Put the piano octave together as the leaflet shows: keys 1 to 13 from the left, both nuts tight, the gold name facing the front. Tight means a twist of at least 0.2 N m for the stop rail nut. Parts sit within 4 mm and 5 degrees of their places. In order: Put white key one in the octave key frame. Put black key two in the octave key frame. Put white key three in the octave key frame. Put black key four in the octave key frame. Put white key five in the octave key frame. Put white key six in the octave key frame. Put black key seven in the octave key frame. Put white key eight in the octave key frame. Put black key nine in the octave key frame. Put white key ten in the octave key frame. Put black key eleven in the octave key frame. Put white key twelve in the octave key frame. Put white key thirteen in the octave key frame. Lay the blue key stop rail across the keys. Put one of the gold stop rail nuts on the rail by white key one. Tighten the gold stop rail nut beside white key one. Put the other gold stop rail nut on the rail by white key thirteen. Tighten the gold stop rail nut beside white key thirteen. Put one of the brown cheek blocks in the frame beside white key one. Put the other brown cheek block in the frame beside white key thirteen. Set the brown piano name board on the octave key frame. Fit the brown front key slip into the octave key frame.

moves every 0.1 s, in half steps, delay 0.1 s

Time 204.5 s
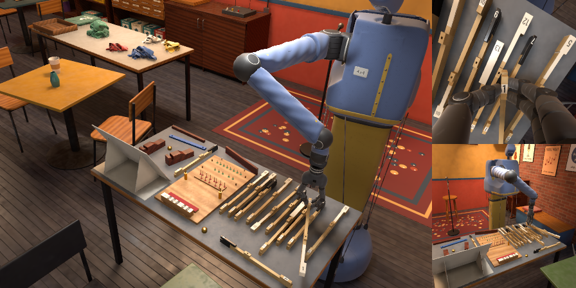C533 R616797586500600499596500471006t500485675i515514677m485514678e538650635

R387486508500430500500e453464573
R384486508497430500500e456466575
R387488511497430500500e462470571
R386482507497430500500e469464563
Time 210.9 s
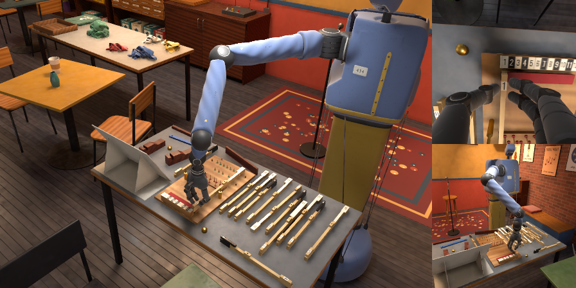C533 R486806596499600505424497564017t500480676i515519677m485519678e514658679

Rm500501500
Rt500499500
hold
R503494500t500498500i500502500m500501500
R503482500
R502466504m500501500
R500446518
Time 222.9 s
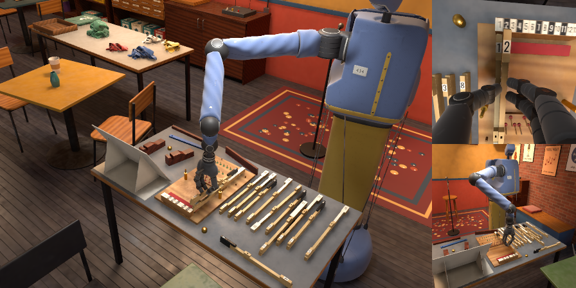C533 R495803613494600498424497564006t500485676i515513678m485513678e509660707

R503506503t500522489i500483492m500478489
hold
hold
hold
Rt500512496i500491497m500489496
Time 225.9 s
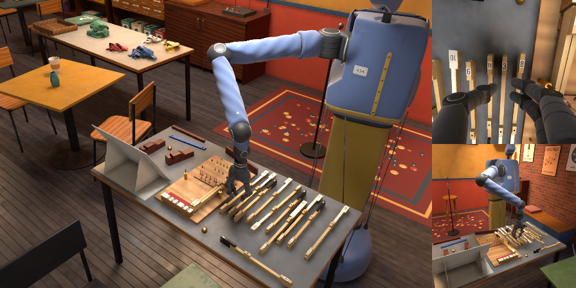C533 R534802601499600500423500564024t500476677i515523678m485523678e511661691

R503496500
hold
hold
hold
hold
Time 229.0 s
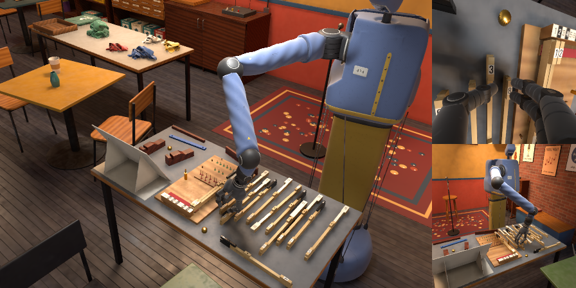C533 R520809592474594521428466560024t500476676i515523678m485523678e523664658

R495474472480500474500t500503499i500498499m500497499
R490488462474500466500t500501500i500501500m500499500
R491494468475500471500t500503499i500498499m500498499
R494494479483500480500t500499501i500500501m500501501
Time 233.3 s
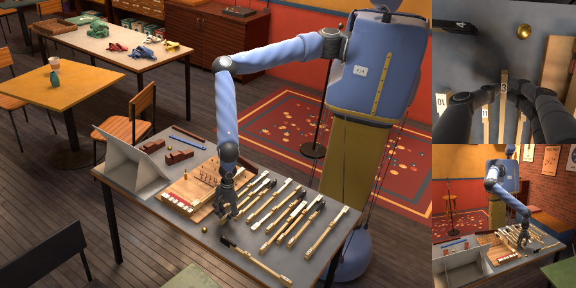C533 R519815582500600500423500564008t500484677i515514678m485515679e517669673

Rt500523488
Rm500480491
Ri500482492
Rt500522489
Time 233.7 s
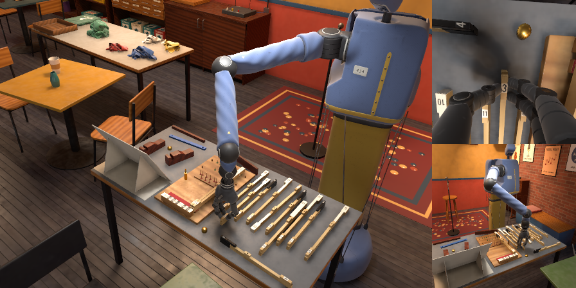C533 R519815582500600500423500564006t500485676i515514678m485514678e517669673

R503494500
R503480500
R502464501
R502440501
R504426501
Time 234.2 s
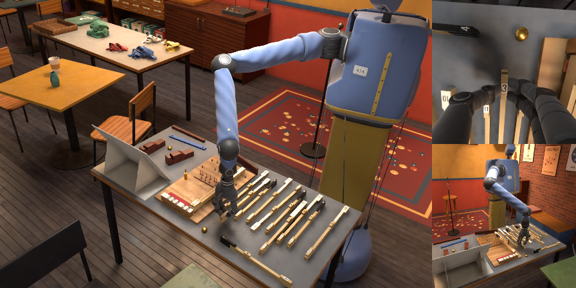C533 R518810582500600500423500564006t500485676i515514678m485514678e517667674

R504434501
R502454501
R503478500
R503492500
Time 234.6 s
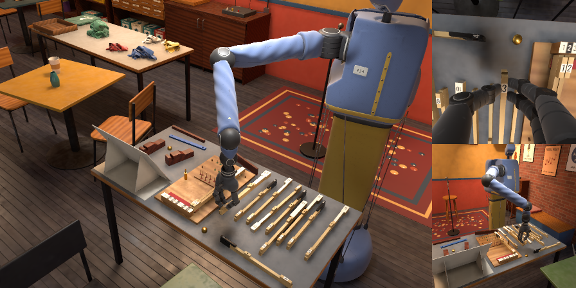C533 R519799582499600500423500564006t500485676i515514677m485514678e515661678

hold
hold
R502484501
R497470503
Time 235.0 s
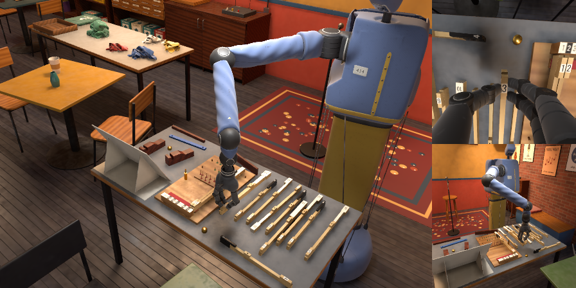C533 R519798582500600500423500564006t500485676i515514677m485514678e515660678

R482466511
R460468521
R434468533502500501500
R415470543e491482532
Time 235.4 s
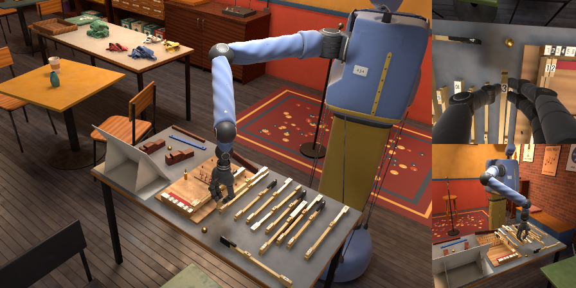C533 R512792585499600500423500564006t500485676i515514677m485514678e514657682

R410474549502500501500
R408472548
R414476544503502503500
R423486539
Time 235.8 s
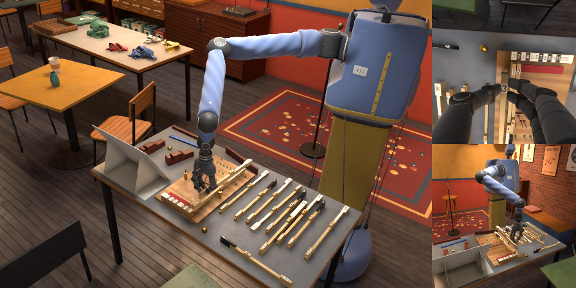C533 R491786596498600500423499564006t500485676i515514677m485514678e511653691

R447512528
R469534518
R488538508
R497526503
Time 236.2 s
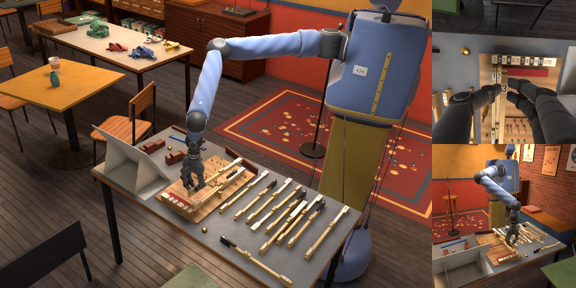C533 R481790601498600501424498564006t500485676i515514677m485514678e511655694

R503510500
R504500501
hold
R503496503
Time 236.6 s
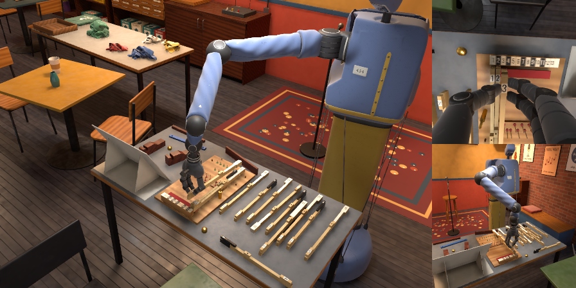C533 R480794601497600501424497565006t500485676i515514677m485514678e511657693

hold
hold
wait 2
R504502501
R504508501502500501500
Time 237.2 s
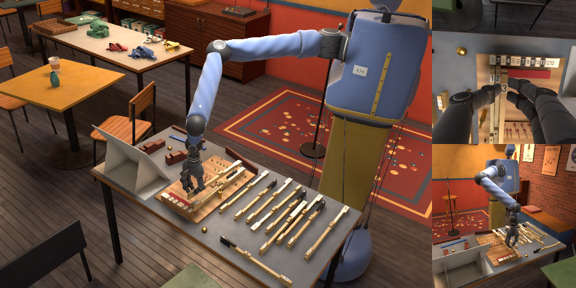C533 R480794601497600501424497565006t500485676i515514677m485514678e511657693

R504510501
R503510500
R504506498
R507502498
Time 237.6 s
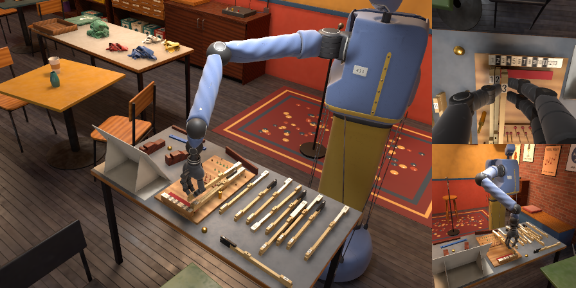C533 R480797601497600502424496565006t500485676i515514677m485514678e511659692

R506506500m500479490
R503512500
R502514501
R504514501e506508487
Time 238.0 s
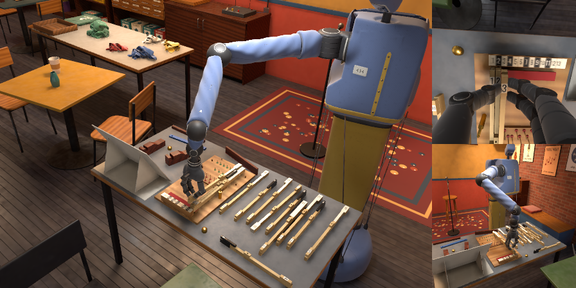C533 R480800601497600502424496565006t500485676i515514677m485514678e511660691

R504510501
R503504500
R503500503
hold
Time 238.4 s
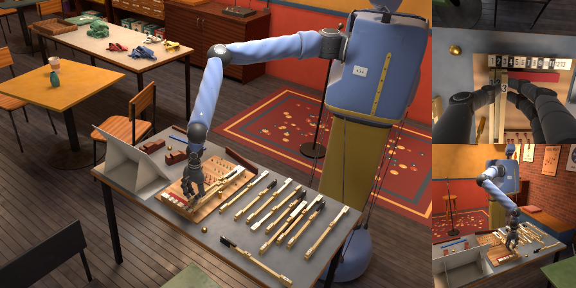C533 R481803601497600502424496564006t500485676i515514677m485514678e512661689

hold
hold
Rt500511496i500491497m500489496
Rt500501500i500499500m500499500
Rt500499500i500501500m500501500
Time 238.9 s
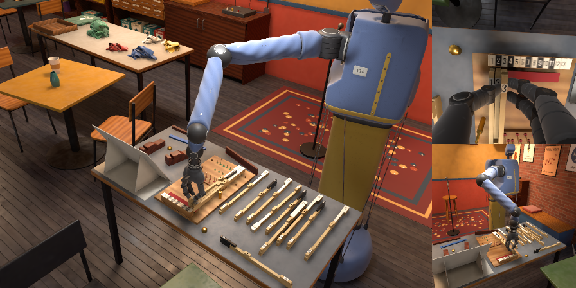C533 R481803601497600502424496564007t500485676i515514678m485514679e512661690

Rt500498500i500503500m500503500
R502496501499500502500t500497499i500504499m500504499
Rt500496499i500505500m500505499
hold
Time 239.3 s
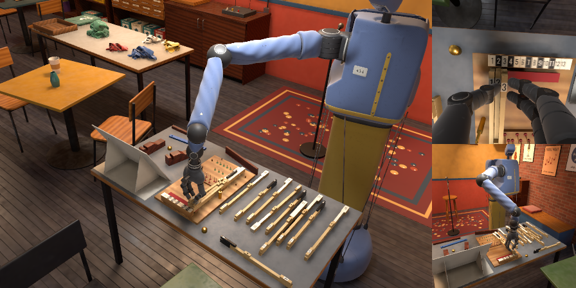C533 R481803601497600502424496564012t500482677i515516678m485517679e512661690

Rt500498500m500502500
hold
hold
R504482501t500498500i500501500m500501500
R507470498500502500500
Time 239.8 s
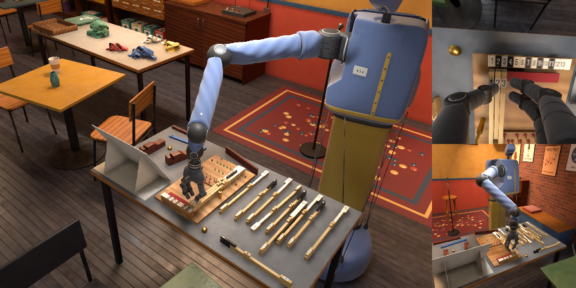C533 R480803601496600501424496564019t500479676i515520678m485521678e512661690

R516468485500510500500
R529474470500518500500
R546486447500528500500t500500501
R560498431500538500500
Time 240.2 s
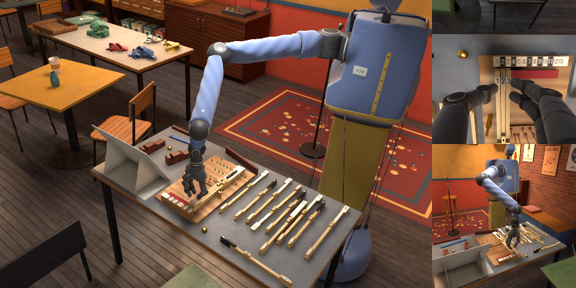C533 R484797597496600501429497570022t500477676i515521678m485522678e512659689

R571504418501546498500
R576504412498550499500
R580504411498550499500
R578504414500550500500e538530416
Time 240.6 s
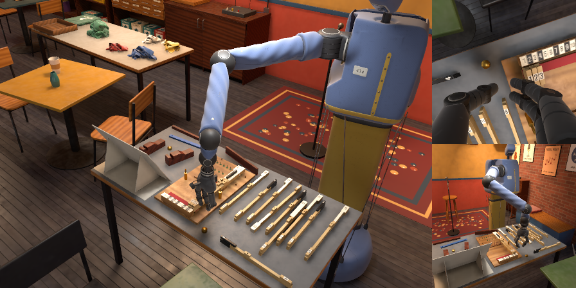C533 R498798579498600502456497590022t500477677i515521678m485522678e516664674

R579504412499550502500e541528416
R579504412499550502500e545532417
R579504412498550499500e549534416
R576504412498550499500
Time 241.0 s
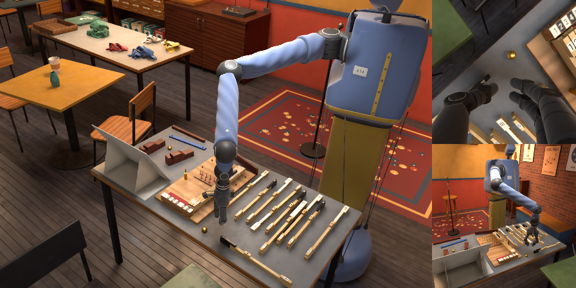C533 R513800562499600502488498599022t500477677i515521678m485522678e524670657

R579506412499550502500
R577504411497550503500
R580504411497550500500
R576504415497548500500
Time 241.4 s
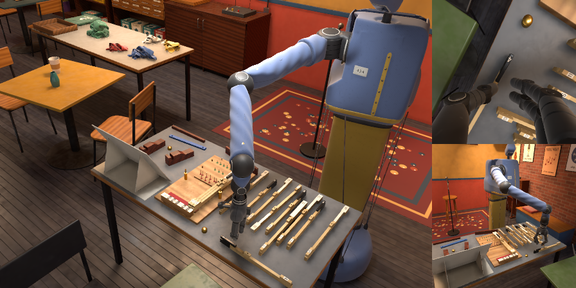C533 R531802539500600501532499595022t500477677i515521678m485522678e536676639

R568502424499544502500
R557502438499536502500
R540500457499524502500
R525498474499516502500
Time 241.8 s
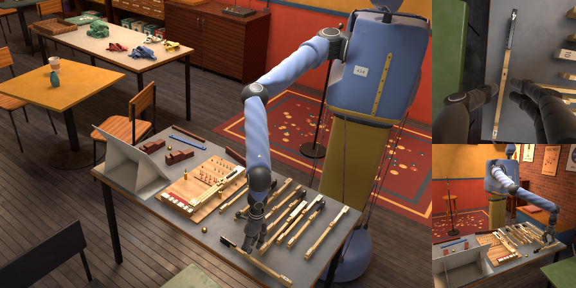C533 R546803522500600501561499579022t500477677i515521678m485522678e551682624

R512496489
hold
hold
hold
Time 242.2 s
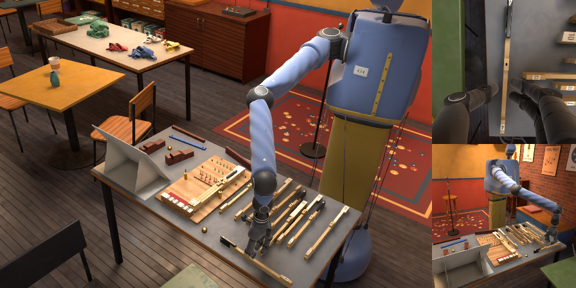C533 R549804518500600500567500574022t500477677i515521678m485522678e554683621

R504498501
hold
hold
hold
R503504503
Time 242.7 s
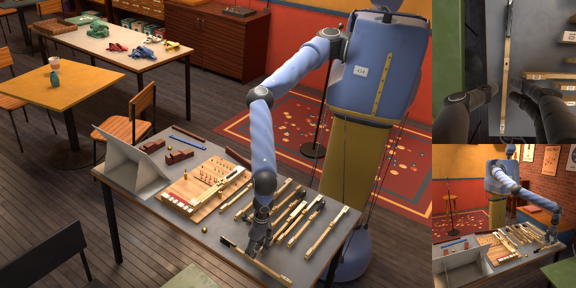C533 R549804518500600500567500575022t500477677i515521678m485522678e554683621

R503514505
R505528507
R505538507
R505540504
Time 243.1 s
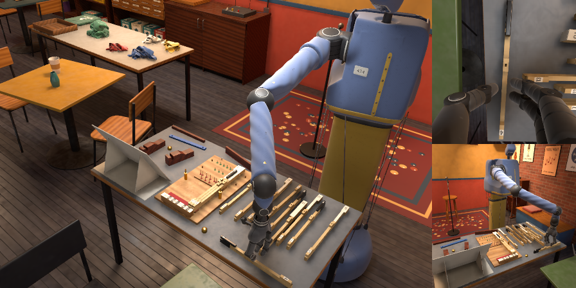C533 R549809519500600500567500575022t500477677i515521678m485522678e555685621

R502538501
R503530503
R503518503
R502506501
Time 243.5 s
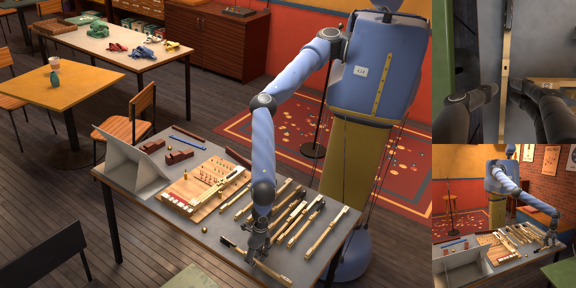C533 R549817519500600501567500575022t500477677i515521678m485522678e558690620

hold
R503496503
Rt500505500i500496500m500496500
Rt500506500m500495500
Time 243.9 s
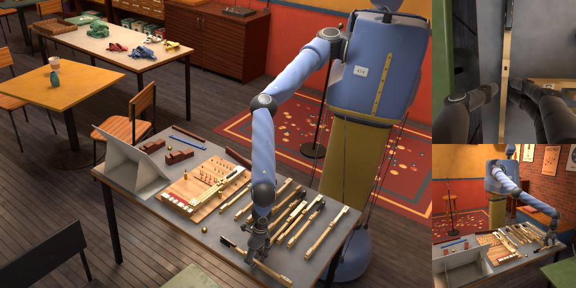C533 R549818519500600500567500575022t500477677i515521678m485522678e559691620

Rt500506500i500495500m500495500
Rt500506500i500495500m500495500
Rt500506500i500495500m500495500
Rt500502499i500499500m500499500
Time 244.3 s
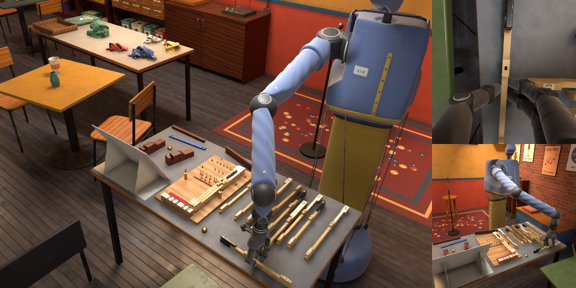C533 R549818519500600500567500575010t500484677i515516678m485517678e559691620

Rt500510495i500494497m500493497
Rt500518491i500487494m500486494
Rt500524488i500482492m500481492
Rm500482492
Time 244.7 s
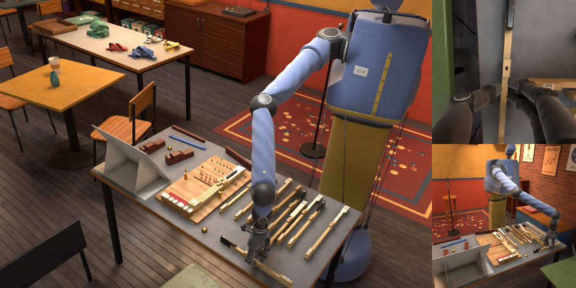C533 R549818519500600500567500575007t500486676i515515678m485515678e559691620

Rm500481492
hold
Ri500482492
R502494501
R502482501
R504464501
R504438501
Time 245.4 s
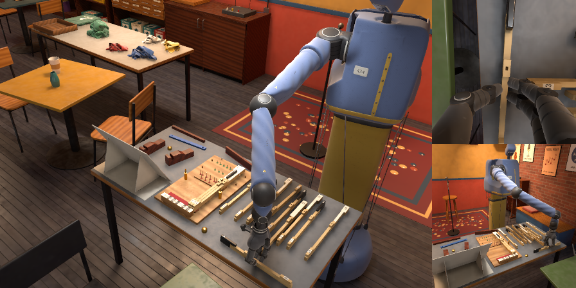C533 R549817519500600500567500575006t500486676i515515678m485515678e558690620

R503424503
R502434504
R503456503
R503478503
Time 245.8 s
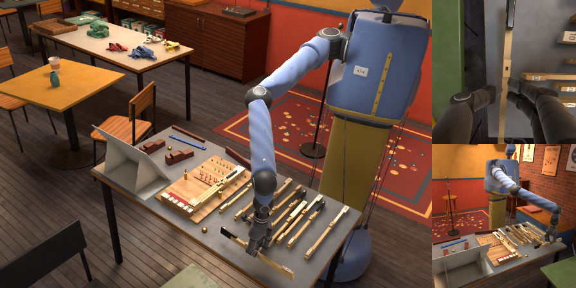C533 R549805519499600500567501575006t500486676i515515678m485515678e553683622

hold
hold
R497494513500504500500
R491492529498510499500
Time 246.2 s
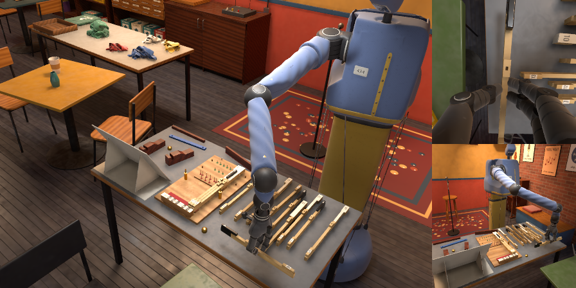C533 R549801519500600500567500575006t500486676i515515678m485515678e552682622

R480488554498520499500
R469486576498530499500e440500567
R460484595500536497500
R456482605500540497500
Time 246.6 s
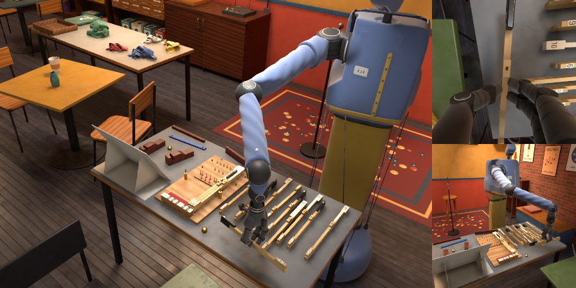C533 R544799530500600499577501564006t500486676i515515677m485515678e541681635

R452482610498544496500e429482603
R453484613498544496500e435478602
R454480611500542497500e444488607
R453482613498542496500
